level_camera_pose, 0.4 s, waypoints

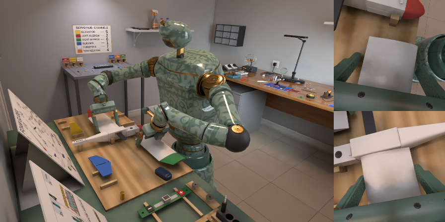R -265 517 978, 29 87 -40, -81 0 -58, 93. L -58 539 902, -30 86 41, 81 0 59, 110. Base. Camera 569, 2 39 92, 100 -4 0
R434629495529587460419500442093 L485635475470586541581500559110 B500500500

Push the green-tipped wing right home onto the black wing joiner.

R434629495529587460419500442090 L485634475470586541581500559090
